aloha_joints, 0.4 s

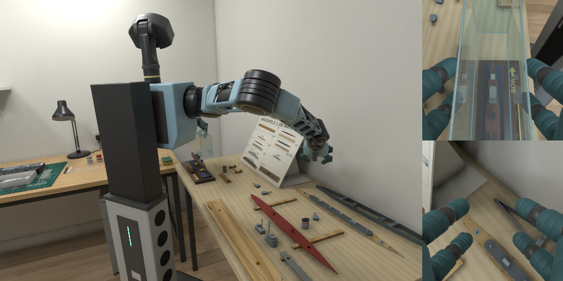R joints 73 132 -104 116 142 -21 24, 327 -553 192, 76 6 -64, 8 -100 0, 40, tips 19 -28 131, 19 28 131, -19 28 131, -19 -28 131. L joints 54 31 -53 91 108 -96 14, 399 38 223, -49 -56 -66, -75 66 0, 54, tips 19 34 131, 19 -36 131, -19 -36 131, -19 34 131. Torso joints 731. Base. Camera -670 -658 537, 83 48 -27, 49 -87 -6
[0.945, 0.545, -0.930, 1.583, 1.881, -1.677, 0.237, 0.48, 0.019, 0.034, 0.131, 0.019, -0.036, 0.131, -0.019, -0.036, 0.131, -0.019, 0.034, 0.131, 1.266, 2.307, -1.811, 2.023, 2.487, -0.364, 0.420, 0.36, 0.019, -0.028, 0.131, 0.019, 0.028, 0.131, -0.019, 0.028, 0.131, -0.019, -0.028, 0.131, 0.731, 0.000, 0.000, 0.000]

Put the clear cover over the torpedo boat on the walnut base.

[0.951, 0.553, -0.927, 1.570, 1.878, -1.687, 0.229, 0.34, 0.019, 0.026, 0.130, 0.019, -0.024, 0.129, -0.019, -0.024, 0.129, -0.019, 0.024, 0.129, 1.266, 2.307, -1.811, 2.023, 2.487, -0.363, 0.420, 0.36, 0.019, -0.028, 0.131, 0.019, 0.028, 0.131, -0.019, 0.028, 0.131, -0.019, -0.028, 0.131, 0.731, 0.000, 0.000, 0.000]
